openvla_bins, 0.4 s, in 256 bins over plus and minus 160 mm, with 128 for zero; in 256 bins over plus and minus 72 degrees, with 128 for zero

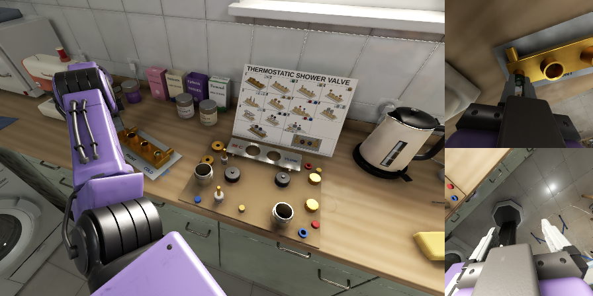R 382 269 207, 0 70 72, 68 53 -51, 94. L -427 -91 826, 0 70 72, 41 65 -64, 19. Base. Head 47 46. Camera 604, 0 -70 -72

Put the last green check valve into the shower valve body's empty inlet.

128 128 128 128 128 128 255 128 128 129 128 127 129 80 128 128 128 128 128
